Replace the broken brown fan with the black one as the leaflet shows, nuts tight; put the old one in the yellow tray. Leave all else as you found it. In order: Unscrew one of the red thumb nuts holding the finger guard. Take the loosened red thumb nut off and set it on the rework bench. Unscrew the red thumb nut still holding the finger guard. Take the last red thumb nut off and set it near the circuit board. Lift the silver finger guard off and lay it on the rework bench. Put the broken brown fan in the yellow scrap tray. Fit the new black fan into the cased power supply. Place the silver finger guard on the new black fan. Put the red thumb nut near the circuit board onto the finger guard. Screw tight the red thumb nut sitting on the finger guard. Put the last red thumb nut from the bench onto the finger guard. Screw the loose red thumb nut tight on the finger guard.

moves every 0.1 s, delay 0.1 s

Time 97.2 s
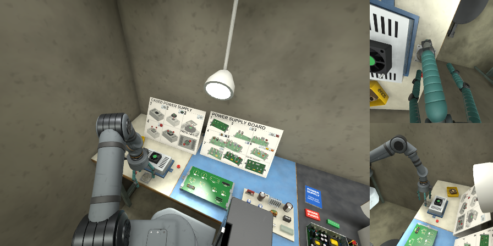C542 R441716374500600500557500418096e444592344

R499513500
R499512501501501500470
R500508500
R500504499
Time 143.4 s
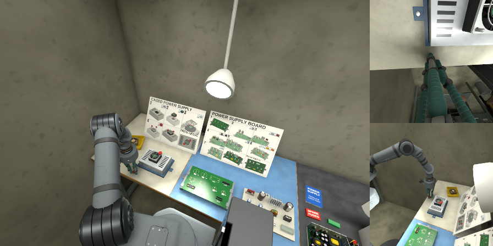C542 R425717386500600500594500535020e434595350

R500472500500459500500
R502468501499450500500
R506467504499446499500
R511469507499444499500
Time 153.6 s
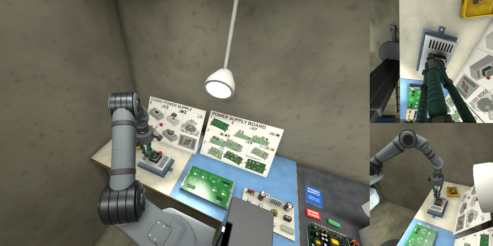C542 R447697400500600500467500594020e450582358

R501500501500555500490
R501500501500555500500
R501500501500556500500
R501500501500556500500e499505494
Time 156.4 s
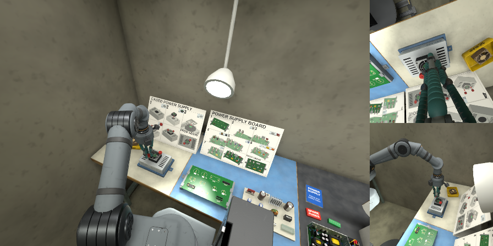C542 R447696400500600499400500501020e449593349

R501500501500492500500
R501500500500474500500
R499500499500455500500
R498500499500446500500
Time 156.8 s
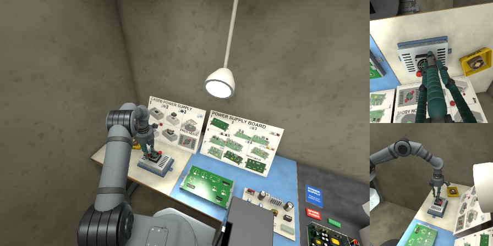C542 R447696400500600499407499464030e449592350

R499500500500445500500
R500500500500445500500
R501500500500444500500
R500500500500444500500
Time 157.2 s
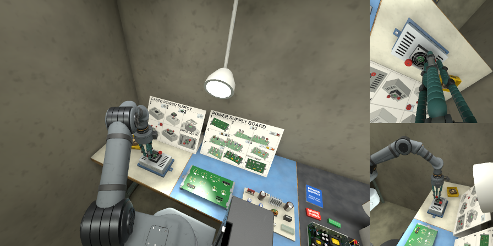C542 R447696400500600500454500411030e449590351

R500500500500445500500
R500500499500445501500
R500500500500445501500
R500500500500445500500e500497503
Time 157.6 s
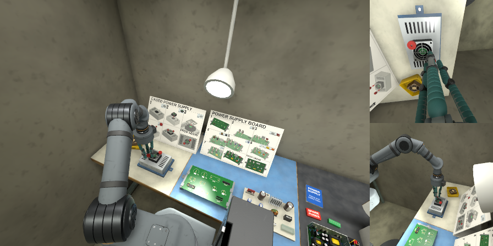C542 R447696400500600500544500410030e449587353

R500500500500445500500
R499500500500445500500
R500500500500445500500
R501500500499445500500
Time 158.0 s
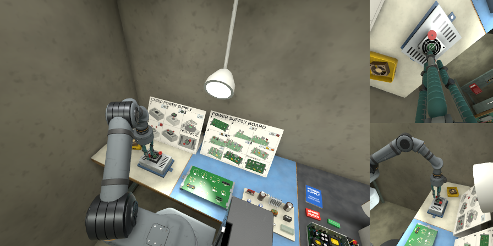C542 R447697400500600500596500471030e449586354

R500500500499445500500
R500500501500445500500e500499502
R500500500500444500500
R500500499500444500500
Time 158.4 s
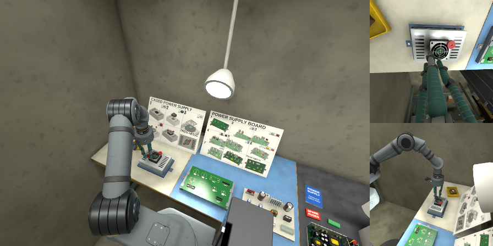C542 R447698400500600500586500551030e449586355

R500500500500445500500
R500500501499445500500
R500500500499445500500
R500500500500445501500
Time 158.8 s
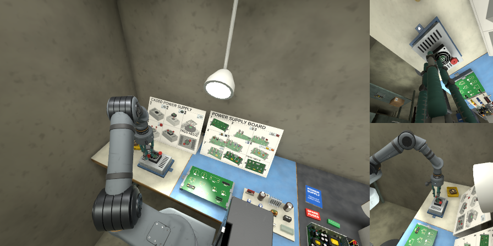C542 R447698400501600500520500598030e450583357

R500500500500445501500
R500500500500445500500
R500500500500445500500
R500499500500445500500e501498502
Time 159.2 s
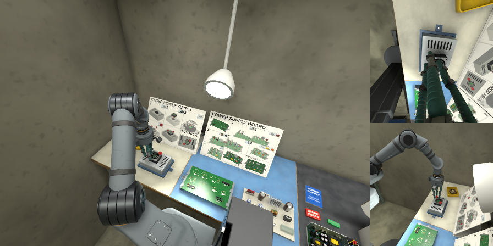C542 R447698400500600500450500587030e450582359

R500500500500449500500
R500500500500468500500
R500500500500488500500
hold
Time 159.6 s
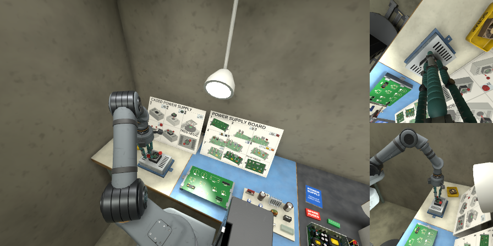C542 R447697400500600500410500544030e451581360

hold
R500500500500502500483
R500500500500508500500
R500500500500526500500
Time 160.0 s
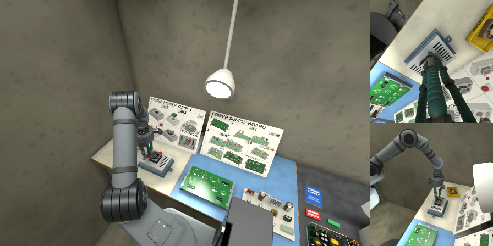C542 R447697400500600500412500548023e451581360

R500500500500545500500
R500500500500554500500
R500500500500555500500
R500500500500555500500
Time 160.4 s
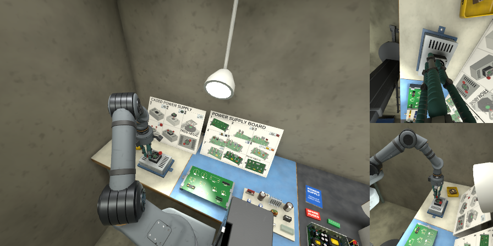C542 R447697400500600500467500594020e450582358

R500500501500555500490
R500500501500555500500
R500500501500555500500e498508494
R500500501500555500500
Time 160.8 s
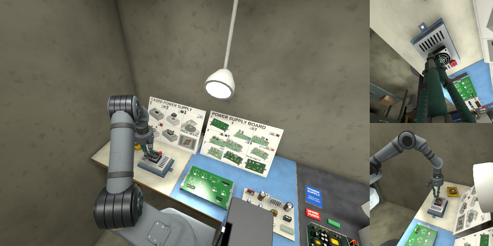C542 R447697400500600500547500588020e450584356

R500500500500555500500
R500500501500556500500
R500500501500556500500
R500500501500555500500
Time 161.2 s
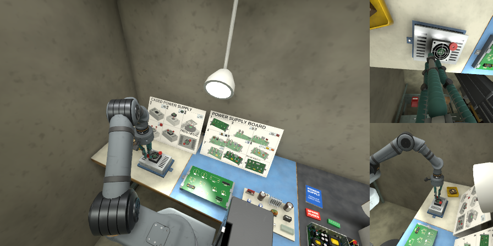C542 R447697400500600500597500525020e449586355

R500500501500555499500
R500500501500555499500
R500500500500555500500
R500500500500555500500
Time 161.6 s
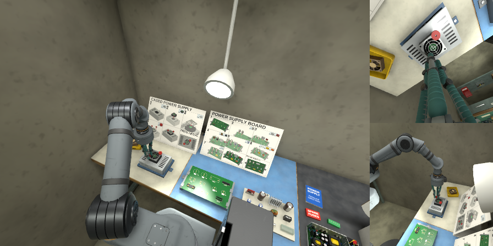C542 R447697400500600499584500446020e449588354

R500500500500556500500
R500500500500556499500
R500500500500555499500
R500500500500555500500
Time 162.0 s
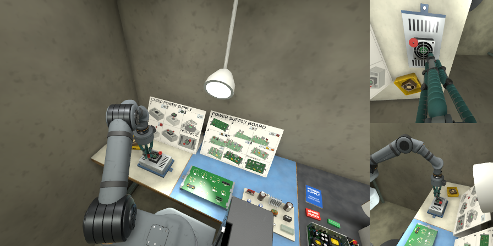C542 R447697400500600499517499401020e449589352

R500500500500555500500e500506494
R500500500500555499500
R500500500500556499500
R500500500500556499500
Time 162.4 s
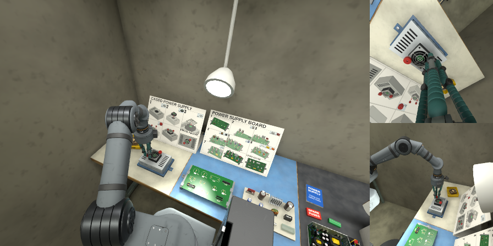C542 R447696400500600499447499415020e449590351

R500500500500555499500
R500500500500555499500
R500500500500551500500
R500500500500532500500
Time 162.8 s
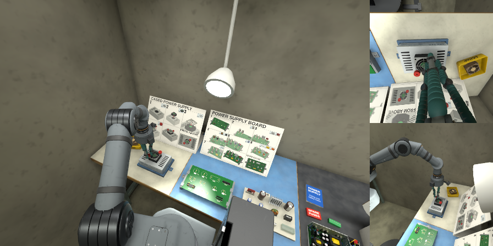C542 R447696400500600500402500481020e449591350

R500500500500512500500
hold
hold
R500500500500498500510
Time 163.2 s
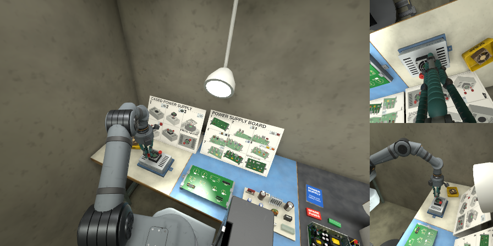C542 R447696400500600500400500500020e449592349

R500500500500493500500
R500500500500474500500
R500500500500455500500
R501500500500446500500
